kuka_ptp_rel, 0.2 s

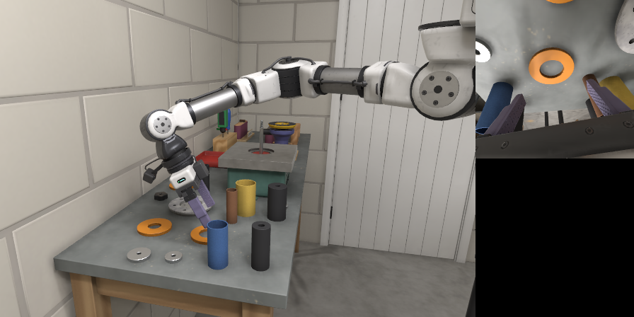R joints 17 93 -106 88 108 -97 32, 664 177 64, -37 -28 -89, 61 -80 0, 100. Torso joints 669. Base. Camera 205 700 377, 56 -78 -26, -81 -58 0

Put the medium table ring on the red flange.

PTP_REL {A1 -0.12, A2 -1.54, A3 -0.90, A4 -0.44, A5 -1.46, A6 0.96, A7 -0.17}
